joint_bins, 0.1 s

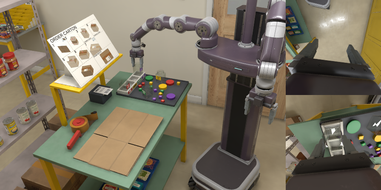R joints 85 91 -7 45 6 54 -107, 128 -733 108, 8 4 -100, -33 95 1, 57. L joints 19 22 18 109 0 32 -19, 399 302 304, 0 0 -100, 0 100 0, 94. Torso joints 869. Base. Camera 1380 639 1080, -57 -61 -56, -69 72 -8

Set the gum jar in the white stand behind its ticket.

128 131 127 125 126 129 129 127 128 128 128 128 128 128 129 255 128 128 128 128
